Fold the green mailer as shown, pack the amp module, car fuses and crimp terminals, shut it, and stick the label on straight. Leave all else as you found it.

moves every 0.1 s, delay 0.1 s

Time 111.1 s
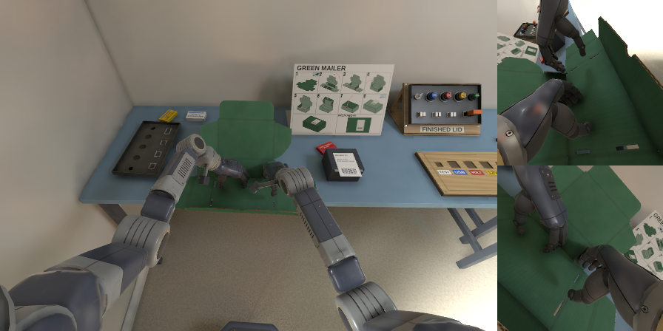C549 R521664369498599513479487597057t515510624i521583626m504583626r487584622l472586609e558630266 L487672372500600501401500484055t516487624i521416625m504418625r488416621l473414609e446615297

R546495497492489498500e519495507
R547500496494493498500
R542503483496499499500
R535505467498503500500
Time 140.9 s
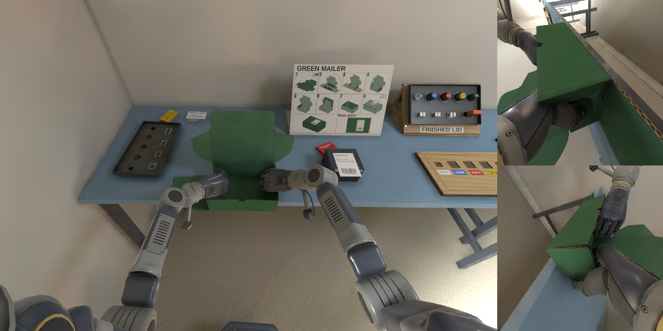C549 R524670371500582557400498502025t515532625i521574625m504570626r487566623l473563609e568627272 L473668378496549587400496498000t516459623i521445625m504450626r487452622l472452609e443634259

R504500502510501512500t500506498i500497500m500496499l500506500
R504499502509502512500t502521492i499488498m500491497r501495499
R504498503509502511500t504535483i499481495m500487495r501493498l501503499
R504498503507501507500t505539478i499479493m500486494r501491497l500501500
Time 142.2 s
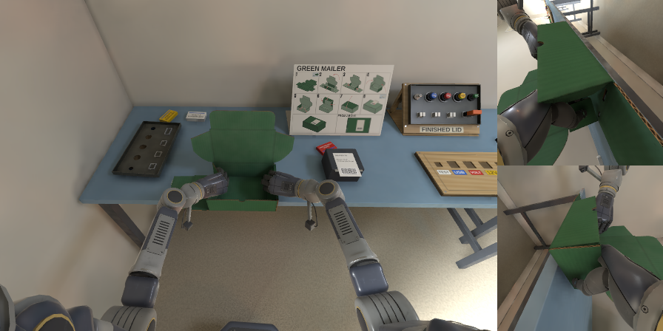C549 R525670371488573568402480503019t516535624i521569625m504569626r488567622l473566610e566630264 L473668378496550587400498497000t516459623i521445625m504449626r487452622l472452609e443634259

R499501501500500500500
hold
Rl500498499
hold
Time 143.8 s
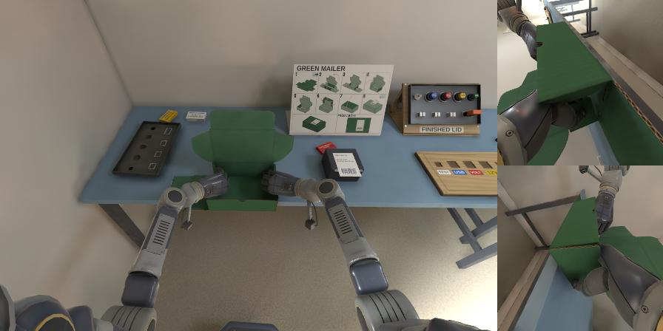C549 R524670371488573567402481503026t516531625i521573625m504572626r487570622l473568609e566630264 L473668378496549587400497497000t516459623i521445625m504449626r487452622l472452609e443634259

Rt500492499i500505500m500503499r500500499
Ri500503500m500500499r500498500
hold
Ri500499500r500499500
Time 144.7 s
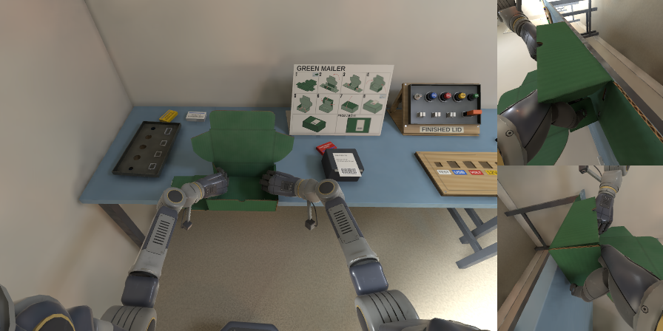C549 R524670371488573567402481503040t515522624i521578625m504576625r487572622l473574609e566630264 L473668378496549587400497497000t516459623i521445625m504449626r487452622l472452609e443634259

Ri500497500
Ri500497500
Rm500499500
hold
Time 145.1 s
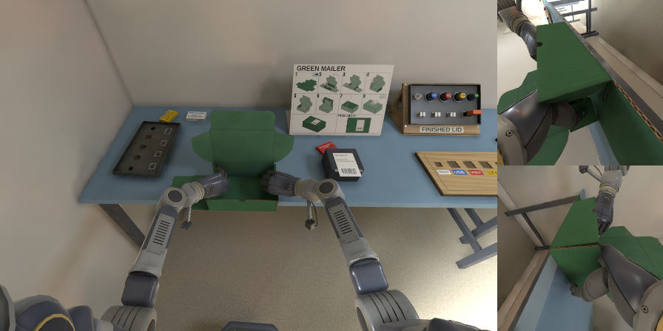C549 R524670371488573567402481503039t515522624i521576625m505575625r487572622l472574609e566630264 L473668378496549587400497497000t516459623i521445625m504449626r487452622l472452609e443634259

Ri500497500
Rm499499500
hold
Rm499500500
Rm500501500
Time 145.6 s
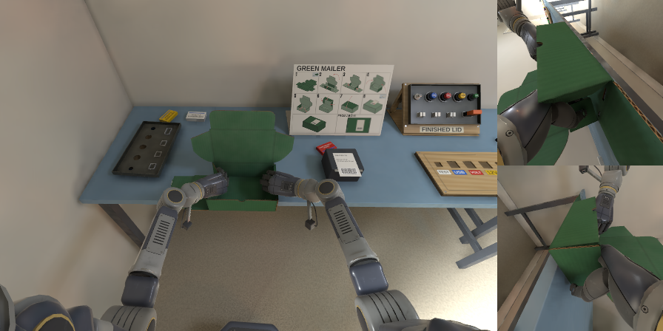C549 R524670371488573567402481503038t515522624i521576626m504575625r487572622l472574609e566630264 L473668378496549587400497497000t516459623i521445625m504449626r487452622l472452609e443634259

hold
hold
Rm500498500
Ri500498499m500496500
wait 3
Ri500499500m500498499
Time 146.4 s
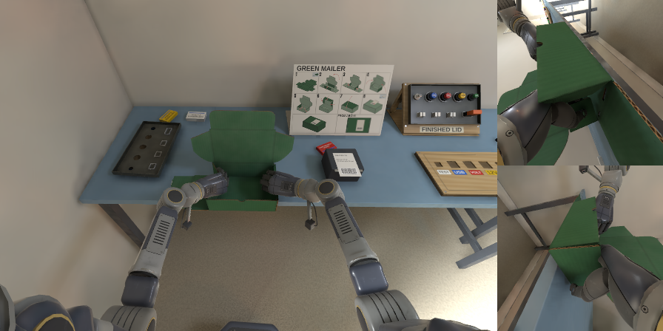C549 R524670371488573567402481503037t515522624i521575625m504572625r487572622l472574609e566630264 L473668378496549587400497498000t516459623i521445625m504449626r487452622l472452609e443634259

Rm500497499
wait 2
Ri500499500m501497499
Ri500500501
Ri500501500
Rm500497499
hold
Ri500499500m500496499
Ri500497500
Ri500496500
hold
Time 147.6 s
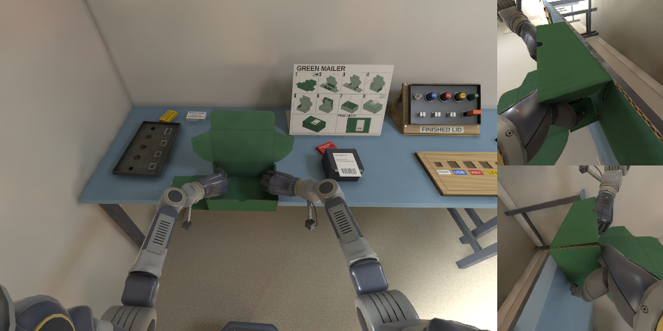C549 R524670371488573567402481503036t515522624i521575625m504572625r487572622l472574609e566630264 L473668378496549587400497498000t516459623i521445625m504449626r487452622l472452609e443634259

Ri500497500
hold
hold
Ri500498500m499498500
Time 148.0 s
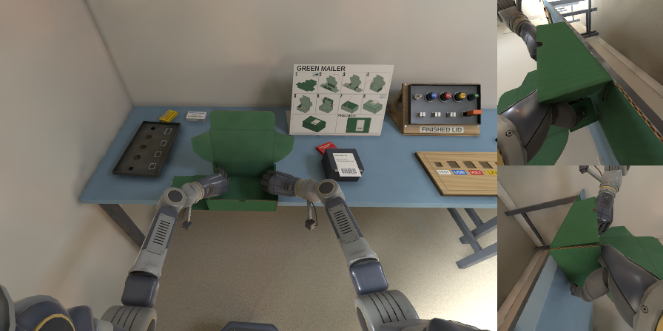C549 R524670371488573567402481503035t515522624i521572625m504571625r487572622l472574609e566630264 L473668378496549587400497498000t516459623i521445625m504449626r487452622l472452609e443634259

hold
Ri500498500
R500500502499500499500i500499500m500499500r500501500l500501500
R501499503497500496500
R500498504494499492500m500500499
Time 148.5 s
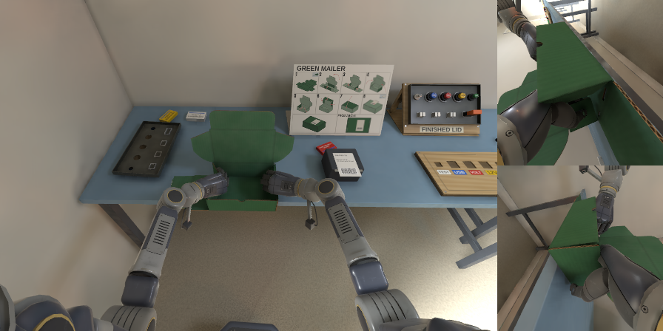C549 R524670371489575566402482504034t515522624i521572626m503571626r487572622l472574609e566630265 L473668378496549587400497498000t516459623i521445625m504449626r487452622l472452609e443634259

R497498504491499488500
R494499503489499486500m500500499
R492500502489499486500m501501500
R494502501490499487500t500504501m501496501r500495500l500494500
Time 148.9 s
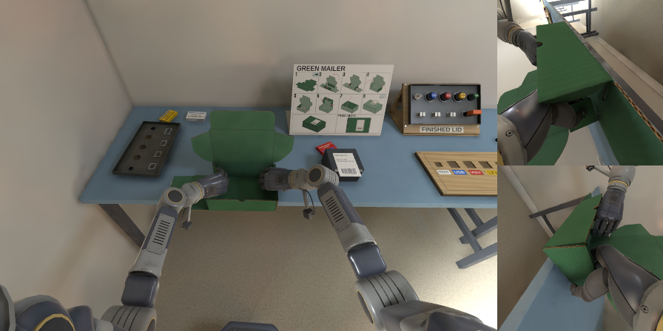C549 R524669372502584555400500503035t515522624i521572626m504571625r487573622l472575609e568627272 L473668378496549587400497497000t516459623i521445625m504449626r487452622l472452609e443634259

R497502501493500491500m500496501
R499501501496500495500m500496500r500495500l500494500
R501502501t500505500m500499500r500494500l500495500
R502502501500500501500t499506500r500495500l500495500
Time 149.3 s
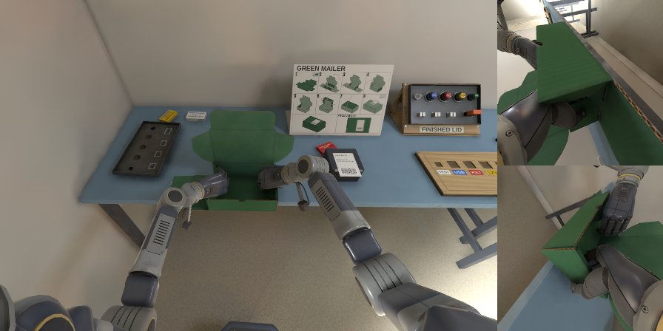C549 R523670372512588547401512502029t516526625i521572626m504568626r487567622l472568609e568623278 L473668378496549587400496498000t516459623i521445625m504449626r487452622l472452609e443634259

R503502500503500504500t499506500r500494500l500495500
R504502500506500507500t500505500r500494500l500495500
R504502500508501509500t500501499r500500499l500498500
R504501501508501511500t501513496i500491498m500494498l500503500
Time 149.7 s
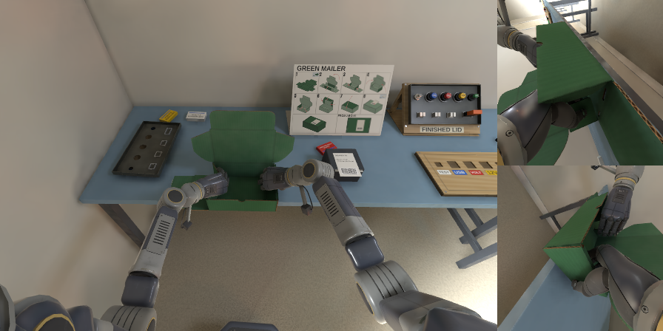C549 R524670371505585552400504502025t515531625i521573626m504569626r487564623l472562609e568625275 L473668378496549587400497498000t516458623i521445625m504449626r487452622l472452609e443634259

R505500501509501511500t503528488i499483495m500490496r501499498
R504500501509501511500t506539479i499476492m500485494r501492497
R504499502509502511500t506537481
R502498502508502510500t506533483i499480494r501490497
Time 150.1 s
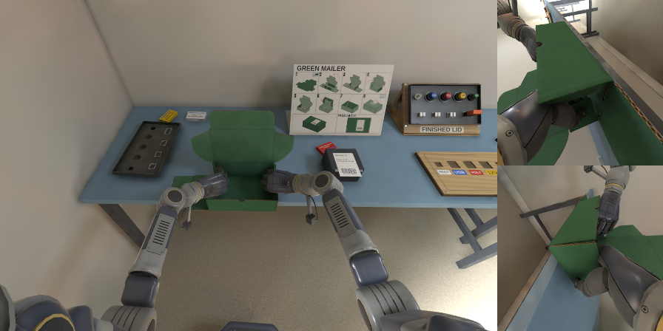C549 R525670371492578562401488503013t515538622i521566624m504566625r487565622l472566609e567629268 L473668378496550587400497497000t516458623i521445625m504449626r487452622l472452609e443634259

Rt505533482i499486495r501491497
Rt505534481i499488496m501491496
R501498502503499502500
Rl500499500
Rt504534482
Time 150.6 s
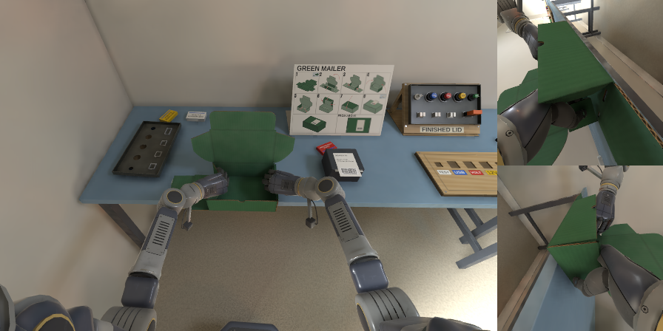C549 R525670372490575565402483505010t516537623i521562624m505563624r488564621l472566609e567630265 L474668378497549587400499497000t516459623i521445625m504449626r487451622l472452609e443634259

Rr500491497
R500498501502499500500t503529485i500491497m500493497r500492497l500498500 L499511499t503477489i499514494m500508496r501504498
R498498500500499494500t502524489i500494498m500495498 L497510498t500496498i500503499m500501499r500501500l501500500
R497498500499499490500t501520492i500496499m499496498r501493498 L496508497t500501500i500499500m500499500r500499500l500499500
R495498499498500488500t501516494i499497500m500497499 L495506495t500502500i500497500m500497500r500497500l500498500
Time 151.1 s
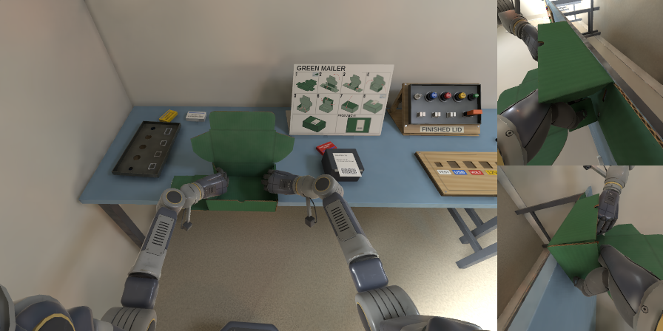C549 R525670371496577564401491504010t516538623i521563624m505564624r488563621l472564609e567630265 L473668377497549587400499497000t516460623i521445626m504449626r487451623l472452609e443634258

R495500499498500488500t500514495i499497500r500495498l500501500 L495503494t500503500i500496500m500497500r500495500l500496500
R497502499498500492500t500513495r500496499 L495499493t500505500i500494500m500491500r500492500l500494500
R498506498i500498499m500499500r500498500 L495491493t500515501i500487500m501487499r500482500l501480500
R499510498t499515495i500496499m500497500l500499500 L496480492t500526500i500481500m500478499r500481500l500475500
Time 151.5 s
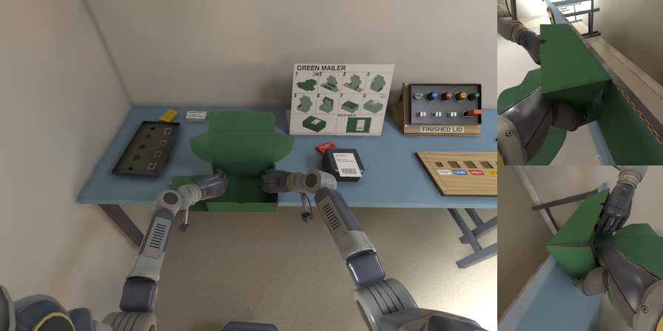C549 R525670371507579561400505504011t516537623i520564625m505563624r488561621l473565609e567628267 L472667375498550587400499498010t515465623i521439626m504442626r487444622l471446609e443635256

R500510498t499514496r500497499l500499500 L497468492t500533499i500479500m500477500r501480500l500476500
R500509498 L497462494t500516500i500486500l499483500
R500509498499500499500t502513496m500496499 L491463497t500503500r500489499l501490499
R500508499 L477469501499500500500
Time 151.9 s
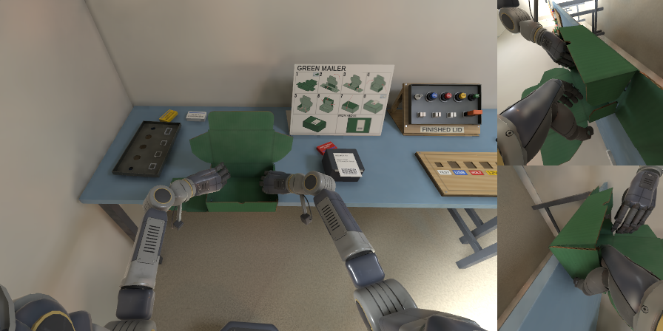C549 R525671371507578562400505505011t514538623i520565625m504564625r487562621l473564609e567629268 L470653372498547588400500498062t515494624i521417626m504418626r488422622l470417610e444635253

R500509499t503512496 L465476504498501500500r500496499
R500513499 L456481507
R500515498 L459485510499501500500
R501514498t503514495i500495499r501500500 L474491516
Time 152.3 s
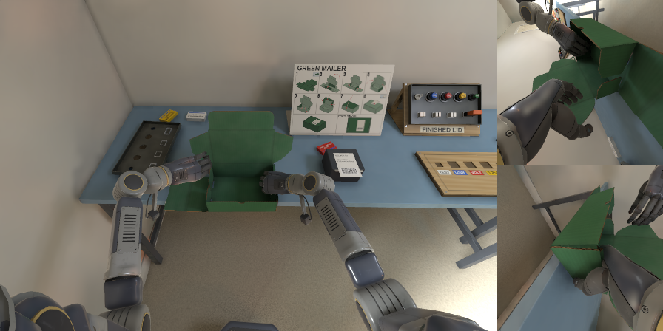C549 R525672371507578562400505505012t513537624i520564624m504563625r487561621l473564609e567629268 L454643374499549587400500499059t515490624i521417626m504417626r487416621l472414609e441634258

L488496525499500500500
L497499536
R501513498 L501500537
L502500522
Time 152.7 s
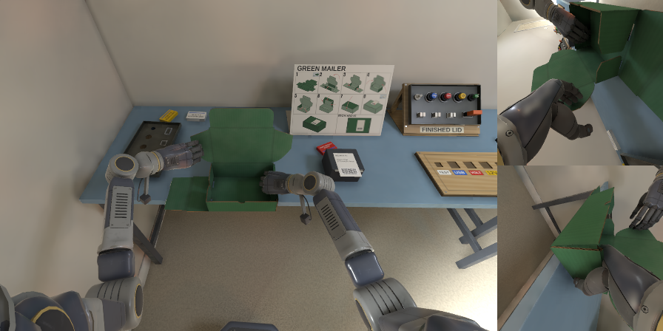C549 R525672372507578562400505505011t513537623i520564624m504563625r488562621l473564609e567629268 L449641387500550587400500500059t515490624i521417626m504417626r488416621l472414609e436630270

R501512498
R501511498
R501510498 L499500491
R501509498 L495501471r499499501
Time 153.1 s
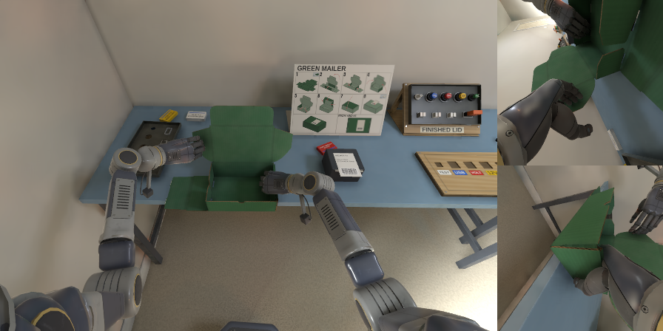C549 R525672371507578562400505505011t513537623i520564625m504563625r488562621l473564609e567629268 L449641389500549587400500500059t515490624i521417626m504417626r488416621l472414609e435628275

R501508498 L492504454498499500500
L491508449496497500500
R500504498 L490513451493496500500r500501500
R500497498 L489520456490494499500
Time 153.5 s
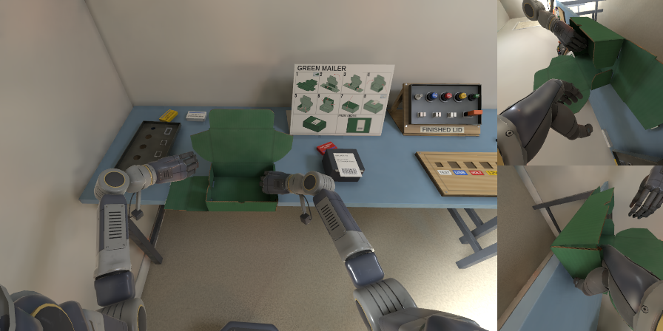C549 R525672371507578562400505505012t513537623i520565625m504564625r488562621l473564609e567629268 L446644370497553585400500497059t515490624i521417626m504417626r487415622l472414609e439634260

R500494497 L486525461490493499500
R500497495t502513496 L480525464493494500500
R500501493500499500500t501509497i500496499m500497499r499500500 L472523468496495500500
L464522473497495499500
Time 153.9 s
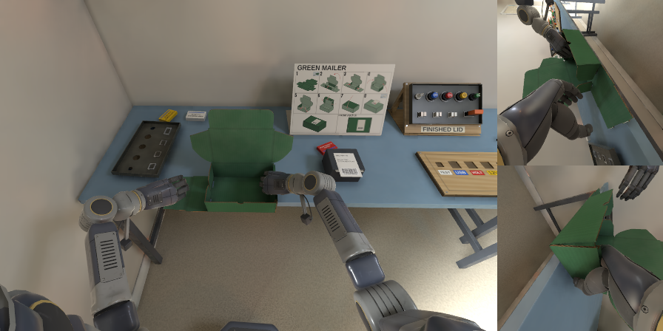C549 R524671369507579561400506504012t514538624i520565625m504564625r488562621l473564609e567629266 L437654352490563577401500488059t515490624i521417626m504417626r487416622l472414609e446636247

L459522479497494499500
L455521485496495500500
L461517489497496500500
L479508494
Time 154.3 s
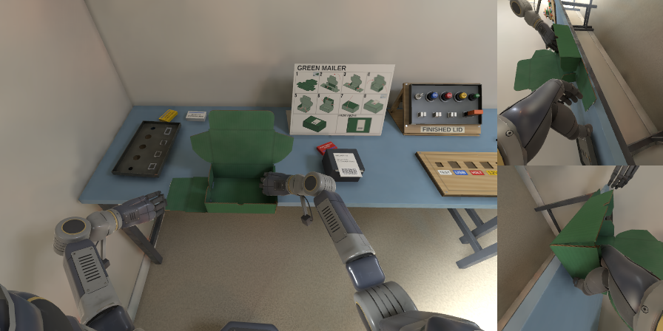C549 R525671369507579561400506504012t514537624i520565625m504564625r487563621l473564609e567629266 L418664344485566573402500480059t515490624i521417626m504417626r487416622l472414609e448636246

hold
L501499499
hold
hold
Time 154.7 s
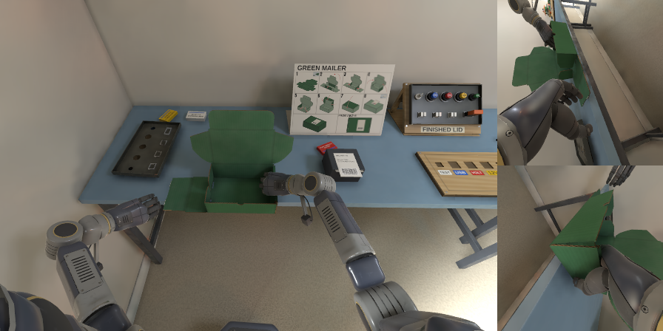C549 R524671369507579561400506504012t514537624i520565625m504564625r487563621l473564609e567629266 L415665344484567573402500479059t515490624i521417626m504417626r487416622l472414609e446636247

hold
R501499498
R502498497
hold
hold
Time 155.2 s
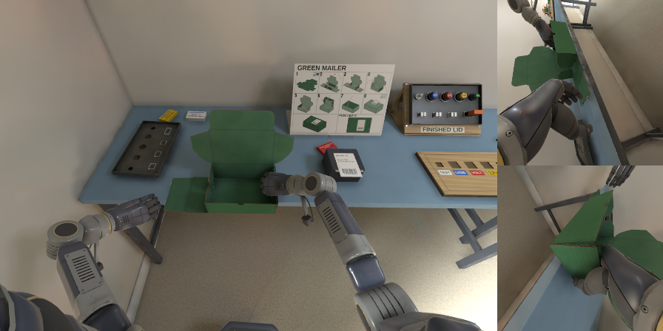C549 R525671368507579561400506504012t514537624i520565625m504564625r487563621l473564609e567629265 L416665344484567573402500479059t515490624i521417626m504417626r487416622l472414609e446636247

Rt500509497m500496499r501500500
hold
Rt500505498i500497499m500498499
Rt500501500i500499500m500500499r499500500
Rt500499500i500501500m500502500r499501500l500502500
Rt500498500i500503500m500503500r499503500l500503500
Rt500497500i500504500m500504500r500505500l500505500
Rt500489500i500507500m500507500r500508500l500507500
Rt501489500i500505500m500504500l500507500
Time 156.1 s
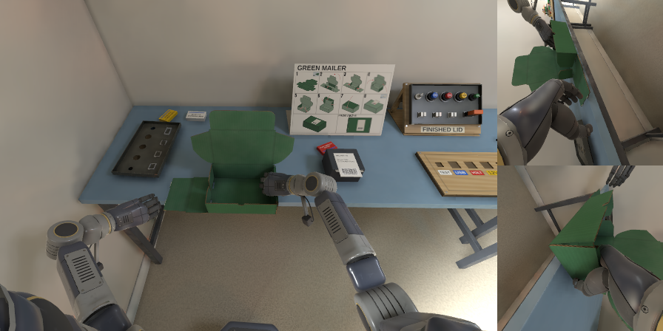C549 R525671368507579561400506504018t514535624i520568625m504567625r487566621l473567609e567629265 L416665344484567573402500479059t515490624i521417626m504417626r487416622l472414609e446636247

Rt501491500i500501500
hold
hold
R500499499499500500500t500498500i501501500m500501500r501501500l500501500
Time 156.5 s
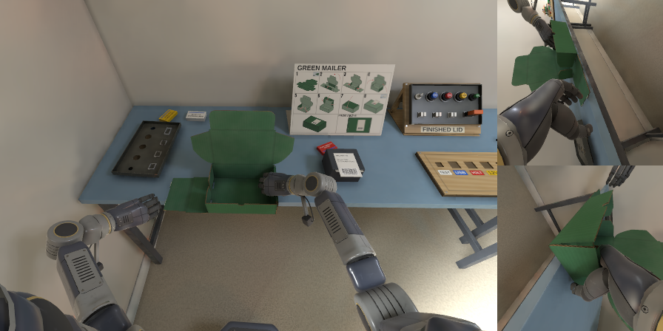C549 R525671368507579561400506504033t515524624i520572625m504571625r487572621l473574609e567629265 L416665344484567573402500479059t515490624i521417626m504417626r487416622l472414609e446636247

R499499500496500499500
R497498500492500497500t500504500i500496500m500495500r500496501l500495500
R495495500488500495500t500504500i500496500m500495500
R495495499489501496500i500496500m500495500r500495500l500495500
